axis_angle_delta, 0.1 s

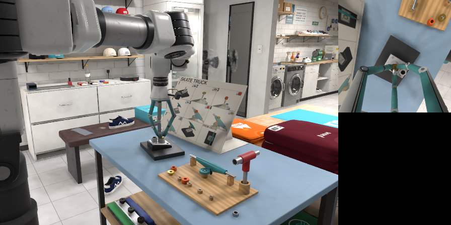R 554 195 73, 0 0 -100, -99 14 0, 15, tips 0 -13 200, 12 7 200, -12 6 200. Base. Camera 28 -695 437, 52 82 -25, 84 -54 0

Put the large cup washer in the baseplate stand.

position: 0.0 0.0 -0.1; gripper: 1.1; thumb: 0.0 -0.2 0.0; index: 0.0 0.0 -0.2; middle: 0.0 0.1 -0.1
base: 0.0 0.0 0.0
